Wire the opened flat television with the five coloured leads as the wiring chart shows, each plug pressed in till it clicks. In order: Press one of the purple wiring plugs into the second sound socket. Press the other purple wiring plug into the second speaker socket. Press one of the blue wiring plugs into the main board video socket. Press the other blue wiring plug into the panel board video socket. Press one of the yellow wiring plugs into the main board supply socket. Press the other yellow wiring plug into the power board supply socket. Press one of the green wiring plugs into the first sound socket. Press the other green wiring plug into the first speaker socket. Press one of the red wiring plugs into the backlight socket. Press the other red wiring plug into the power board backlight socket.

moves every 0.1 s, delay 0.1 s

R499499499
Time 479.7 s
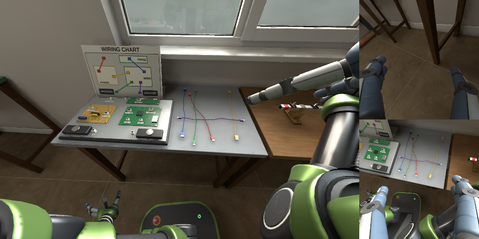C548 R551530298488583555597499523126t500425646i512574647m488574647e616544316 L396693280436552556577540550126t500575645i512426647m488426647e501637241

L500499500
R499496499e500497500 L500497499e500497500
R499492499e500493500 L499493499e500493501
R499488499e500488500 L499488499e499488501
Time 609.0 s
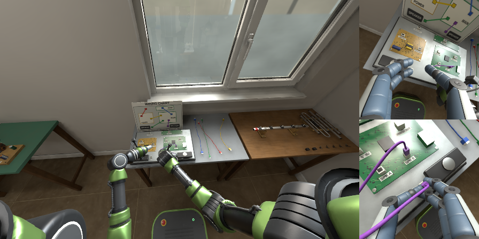C548 R487712354541584537585480451000t500502639i512517650m488498642e539654264 L443675348500578562593477529023t500520645i512480647m488480647e447656227

R504507497
R504505497
R504503497
R503501497
R503499498
R503497498
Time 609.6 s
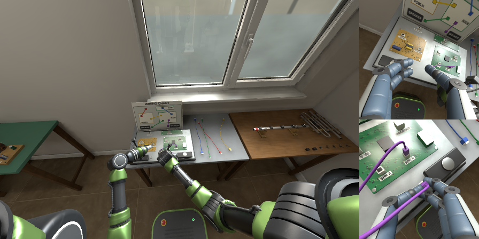C548 R487711353541584536585480451000t500502639i512517650m488498642e540654263 L443675348500578562593477529023t500520645i512480647m488480647e447656227

R503495499
R503494499
R502495499
R501496499
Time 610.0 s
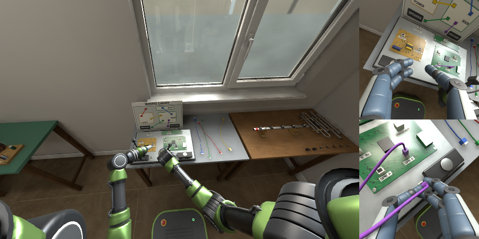C548 R488710353541584535585479451000t500502640i512516650m488498642e540654262 L443675348500578562593477529023t500520645i512480647m488480647e447655226

hold
hold
hold
R501497499
R501495499
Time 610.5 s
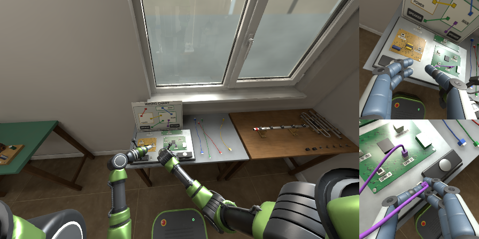C548 R488709353541584535585479451000t500502640i512516650m488498642e540654262 L443675348500578562593477529023t500520645i512480647m488480647e447655226

hold
hold
hold
hold
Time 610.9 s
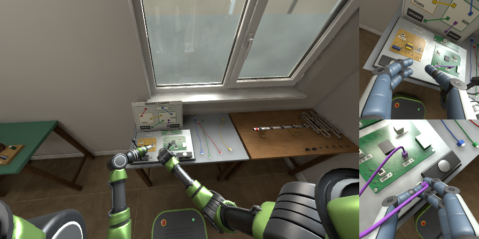C548 R488708353541584535585479451000t500502640i512516650m488498642e540654262 L443675348500578562593477529023t500520645i512480647m488480647e447655226

R500501500498503499500
R499502501497506499500
R499503502496509498500
R499503503496510498500
R498503503495511498500
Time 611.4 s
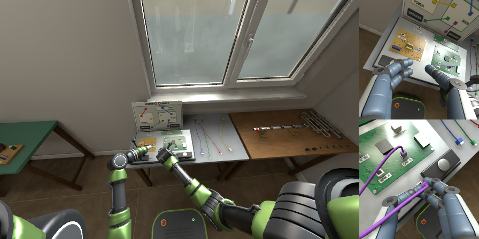C548 R487709353544585530581477447000t500502640i512516650m488498642e537653266 L443675348500578562593477529023t500520645i512480647m488480647e447655226

R499503502495510498500
R499501502497508498500
hold
hold
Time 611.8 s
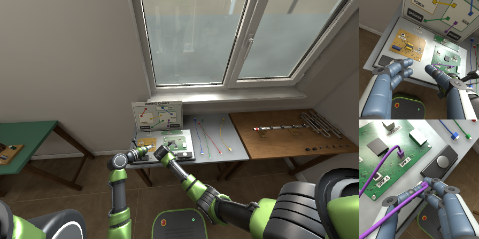C548 R487710354548585522575472440000t500502640i512516650m488498642e533651269 L443675348500578562593477529023t500520645i512480647m488480647e447655226

hold
hold
R501500499499500501500
R502501499
R502501500
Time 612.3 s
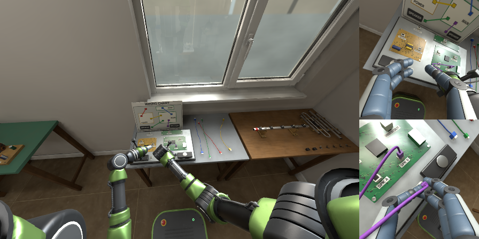C548 R487710354549585521574472439000t500502640i512516650m488498642e533651270 L443675348500578562593477529023t500520645i512480647m488480647e447655226

R501501501
R500501501
R499501500
R499501499
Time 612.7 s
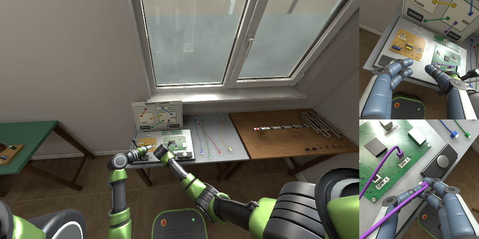C548 R487711354548585520575472440000t500502640i512516650m488498642e533651270 L443675348500578562593477529023t500520645i512480647m488480647e447655226

R499501497
hold
R501501497
R502501497
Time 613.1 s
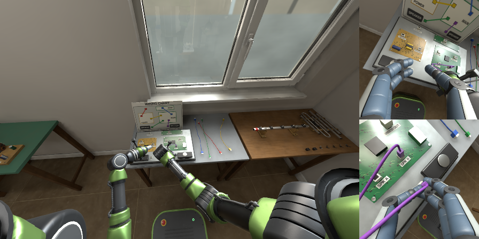C548 R487711354548585520574472439000t500502639i512516650m488498642e533651270 L443675348500578562593477529023t500520645i512480647m488480647e447655226

R503502498
R503502499
R503502500
R503502501
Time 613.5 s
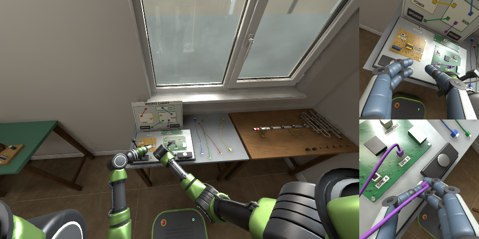C548 R487711354548585520575472440000t500502639i512516650m488498642e533651270 L443675348500578562593477529023t500520645i512480647m488480647e447655226

R502503501
hold
R501503500
R501503499
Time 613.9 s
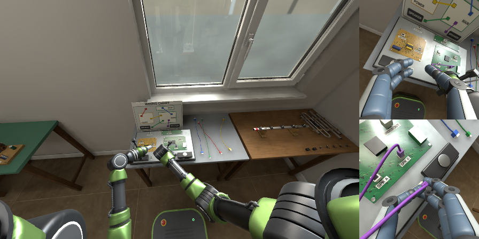C548 R487711355548585520575472439000t500502639i512516650m488498642e533651270 L443675348500578562593477529023t500520645i512480647m488480647e447655227

R501503498
hold
R502503498
hold
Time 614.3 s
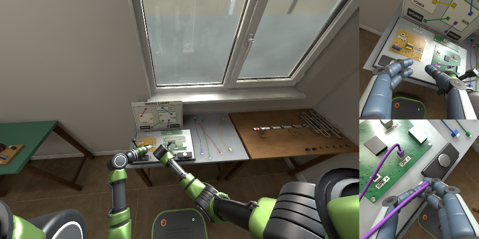C548 R487712355549585520574472439000t500502639i512517650m488498642e533651270 L443675348500578562593477529023t500520645i512480647m488480647e447655227

hold
R502504498
R502505498
R502507498
R503508498
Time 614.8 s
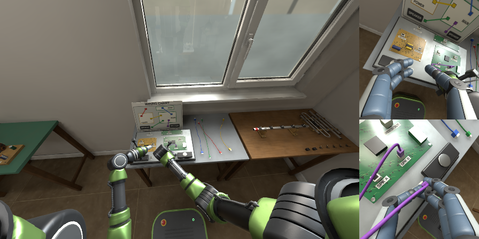C548 R487712355549585521575472439000t500502639i512517650m488498642e533651270 L443675348500578562593477529023t500520645i512480647m488480647e447656227

R503509498
R503509498
hold
R503509497
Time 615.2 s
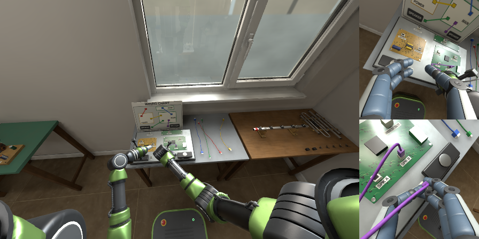C548 R487712355549585521575472439000t500503638i512517650m488499642e532651271 L443675348500578562593477529023t500520645i512480647m488480647e447656227

hold
hold
R504508497
R505508496
hold
hold
R505508495499500500500
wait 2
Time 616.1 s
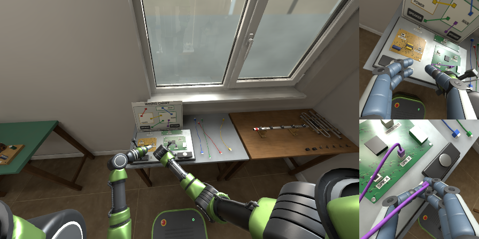C548 R487712355548585521575472440000t500503638i512517650m488498642e533651270 L443675348500578562593477529023t500520645i512480647m488480647e447656227

R505508496
hold
hold
R505508495499496500500
R505507495499493500500
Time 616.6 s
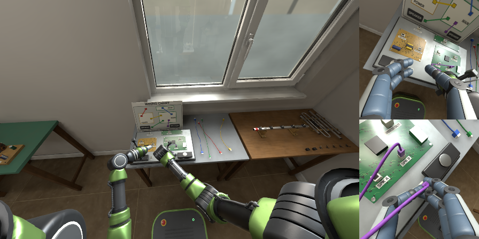C548 R487712355548585521575472440000t500503638i512517650m488498642e533651270 L443675348500578562593477529023t500520645i512480647m488480647e447656227

R505507495499493500500
hold
R505508496499503500500
R505508497499509500500
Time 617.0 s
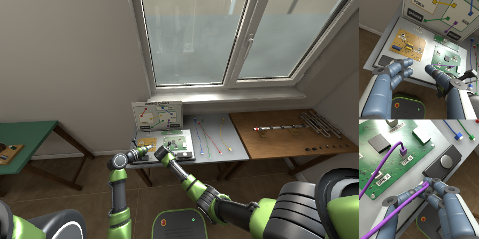C548 R487712354547585525579472445000t500503638i512517650m488498642e534652269 L443675348500578562593477529023t500520645i512480647m488480647e447656227

R505508498499512500500
R505508498499511500500
R505508497499508500500
hold
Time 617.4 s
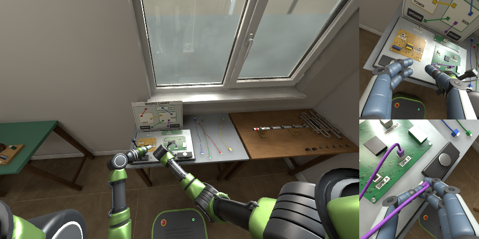C548 R487712355549585520573473438000t500503638i512517650m488498642e532651271 L443675348500578562593477529023t500520645i512480647m488480647e447656227

R505507496499499500500
R505507495499494500500
hold
hold
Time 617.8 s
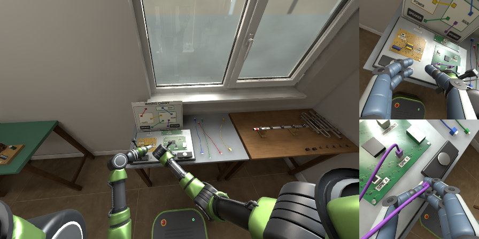C548 R487712355549585519572472437000t500503638i512517650m488498642e532651271 L443675348501578562593477529023t500520645i512480647m488480647e447656227

R505507496499498500500
hold
hold
hold
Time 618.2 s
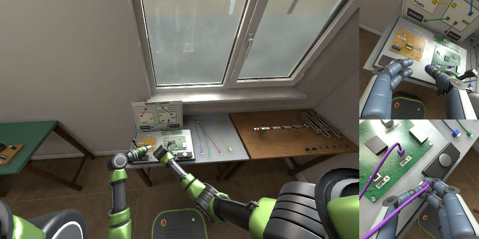C548 R487712355548585521575472440000t500503638i512517650m488498642e533651270 L443675348501578562593477529023t500520645i512480647m488480647e447656227

hold
R505505497
R504502497
R503499498499502500500
R503497499
R503496499500503500500
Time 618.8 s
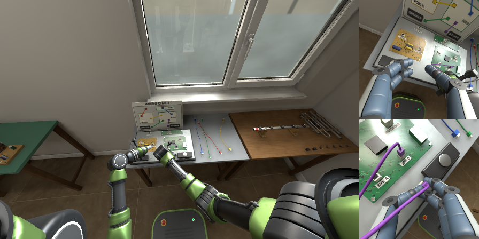C548 R487712354548585520575472440000t500503639i512517650m488498642e533651270 L443675348501578562593477529023t500520645i512480647m488480647e448655226

R502496500500503500500
R502497499
hold
hold
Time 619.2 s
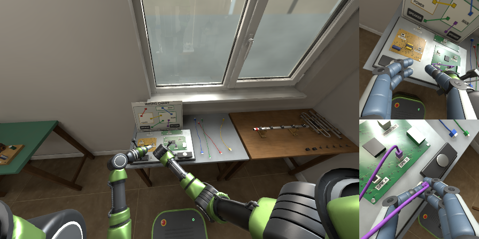C548 R487711354549585519573472438000t500503639i512517650m488498642e532651270 L443675348500578562593477529023t500520645i512480647m488480647e447655226

hold
hold
hold
hold
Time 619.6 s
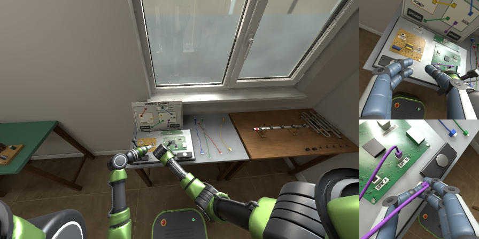C548 R487711354549585519573472437000t500503639i512517650m488498642e532651270 L443675348500578562593477529023t500520645i512480647m488480647e447655226

hold
hold
hold
hold
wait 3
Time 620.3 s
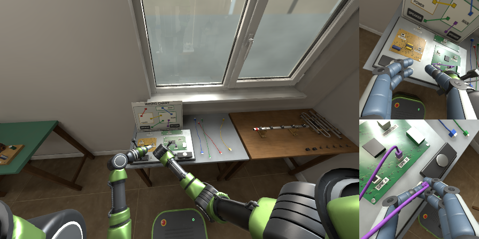C548 R487711354549585519573472437000t500503639i512517650m488498642e532651270 L443675348500578562593477529023t500520645i512480647m488480647e447655226

hold
hold
hold
hold
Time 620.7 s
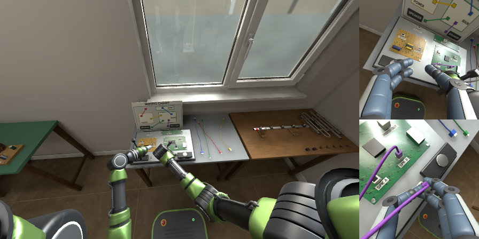C548 R487711354549585519573472437000t500502639i512517650m488498642e532651270 L443675348500578562593477529023t500520645i512480647m488480647e447655226

hold
R501500500
R501501500
R502502500500499500500
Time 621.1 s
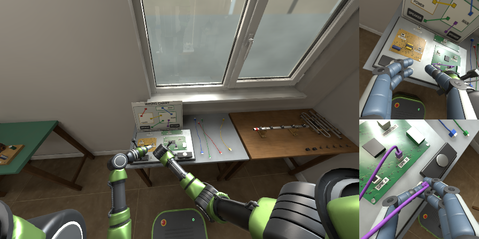C548 R487711354549585519573472437000t500502639i512517650m488498642e532651270 L443675348500578562593477529023t500520645i512480647m488480647e447655226

R502502500
hold
R502501499
hold
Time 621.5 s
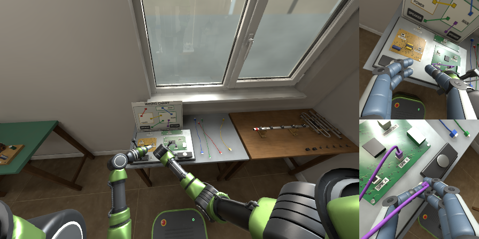C548 R488711355549585519573472438000t500503639i512517650m488498642e532651271 L443675348500578562593477529023t500520645i512480647m488480647e447655226

R501502499
R500502499
R499502499
hold
R499502499
R500502499
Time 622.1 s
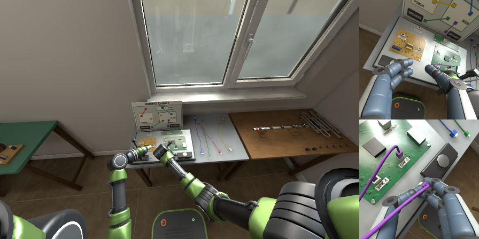C548 R487711355549585519573472438000t500503639i512517650m488498642e532651271 L443675348500578562593477529023t500520645i512480647m488480647e447655227

R501502499
R502502499
R504502499
R505502499
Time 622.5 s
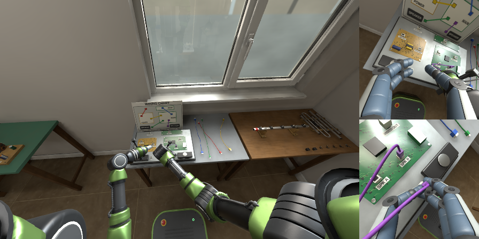C548 R487711355549585519573472438000t500503639i512517650m488498642e532651271 L443675348501578562593477529023t500520645i512480647m488480647e448655227

hold
hold
R503503499
hold
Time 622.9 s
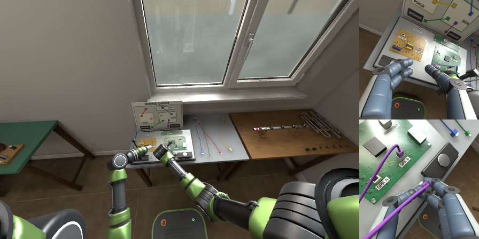C548 R487711355549585519573472438000t500503639i512517650m488498642e533651271 L443675348501578562593477529023t500520645i512480647m488480647e448656227

hold
hold
R503504498
R502505498
R502507498
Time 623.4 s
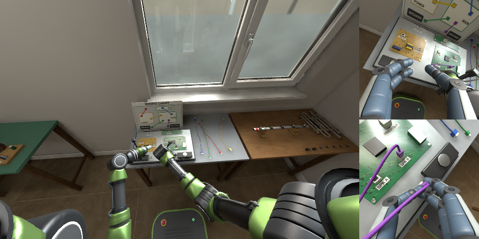C548 R487711355549585519573472438000t500503639i512517650m488498642e532651271 L443675348501578562593477529023t500520645i512480647m488480647e448655227

R503507498
R503508498
R503509497
hold
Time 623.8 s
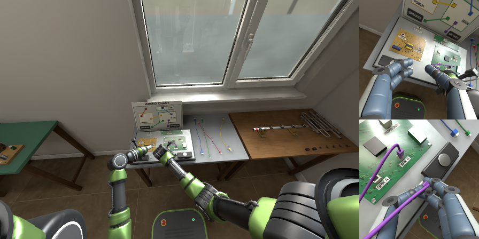C548 R487712355549585520573472438000t500503638i512517650m488498642e532651271 L443675348500578562593477529023t500520645i512480647m488480647e447656227

R504509497
hold
hold
R504505497 Lt500503501i500498500m500498500
R504501498
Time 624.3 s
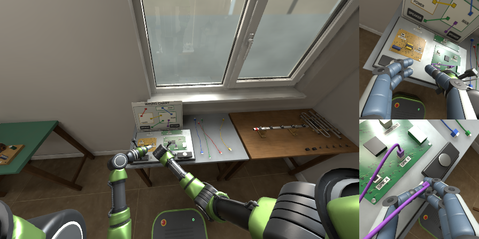C548 R487712355549585520573472438000t500504638i512517650m488498642e532651271 L443675348500578562593477529024t500521645i512479647m488480647e447656227

R503497498 Lt500502500
R503493498
R503488498
R504484498
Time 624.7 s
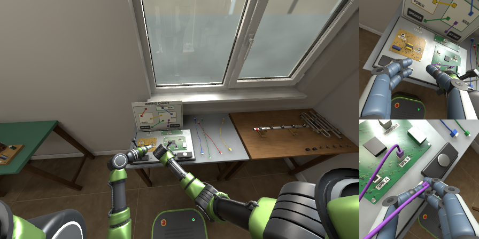C548 R487711354549585519573472438000t500503639i512517650m488498642e532651270 L443675348501578562593477529028t500523645i512478647m488478647e448655226

R510479499
R519474500501498501500 L502501499499500500500
R534468500501496501500 L507508504496498500500
R547463501501494500500 L513517510493496500500
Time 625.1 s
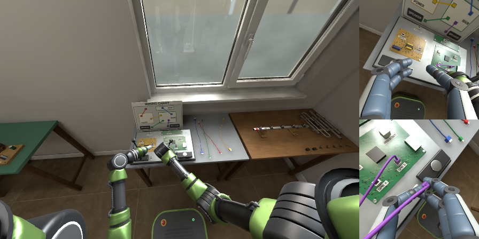C548 R492703354548585520574473439000t500503639i512517650m488498642e536652268 L444676348500579561593477529028t500523645i512478647m488478647e447656227

R558464504500492499500 L524528517489493500500
R565469508499490499500 L534536522487490500500
R569476513499490499500 L544539524486489500500
R570481517499490499500 L551537525488488501500
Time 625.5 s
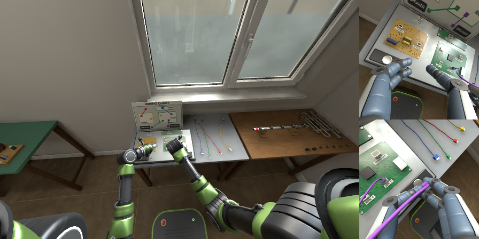C548 R510693357546585525580472447000t500503639i512517650m488498642e545655262 L452686354495586550590481540028t500523645i512478647m488478647e444656234

R567485518500491499500 L556532523491489501500
R562489518501492499500 L560528521494490501500
R552492516501493500500 L563523518496492500500
R542495513501495500500 L565519515498493499500
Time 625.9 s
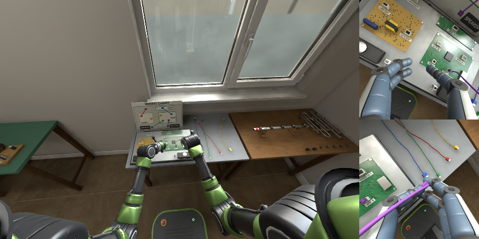C548 R530689363544585529584472454000t500503639i512517650m488498642e550656259 L469696361489590541585487552028t500523645i512478647m488478647e445656244

R527497508 L563515511500495499500
L559511508501496498500
R505499501 L550508505502497498500
L541505503
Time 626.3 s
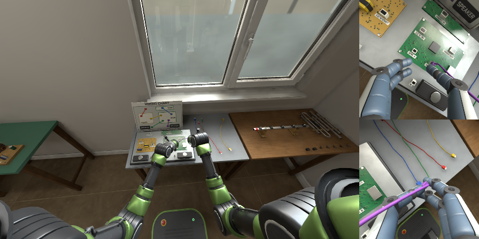C548 R536689365543585530586472456000t500503639i512517650m488498642e550656259 L486700364487591540582487556028t500523645i512478647m488478647e447656250

L526503500
L514500500
hold
hold
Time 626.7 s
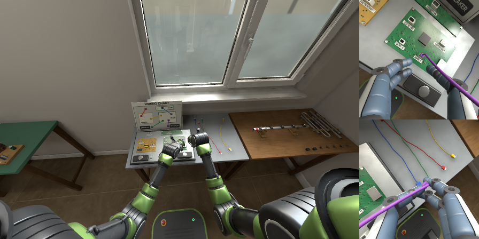C548 R536689365543585530586472456000t500503639i512517650m488498642e550656259 L494701365488590541581485557028t500523645i512478647m488478647e450655253

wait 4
R499499499
hold
hold
L503507503505500500500
L506516506508500500500
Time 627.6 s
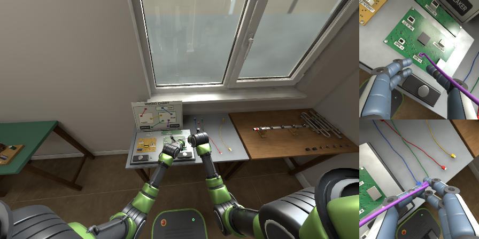C548 R536689365543585530586472456000t500503639i512517650m488498642e550656259 L495701365488590542581484557028t500523645i512478647m488478647e450655253

L505529509504499501500
L501536510496499501500
L497527512490499501500
L495511514486500499500
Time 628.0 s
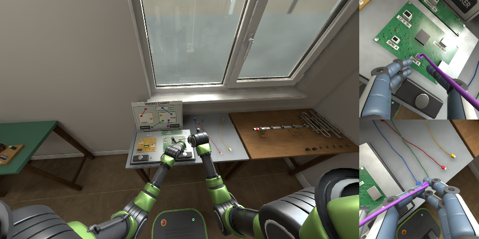C548 R536689365543585530586472456000t500503639i512517650m488498642e550656259 L495711368487590542581485557028t500523645i512478647m488478647e452654257

L495497512487501498500
L495492510489501498500
L497493505493501498500
hold
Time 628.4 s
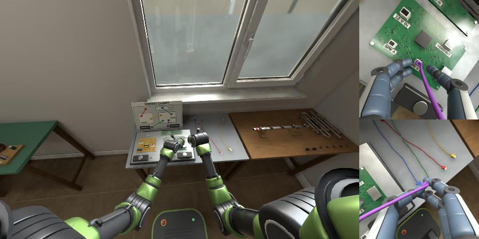C548 R536689365543585530586472456000t500503639i512517650m488498642e550656259 L494710371488594531581491558028t500523645i512478647m488478647e454653263

hold
L500498499499500500500
hold
hold
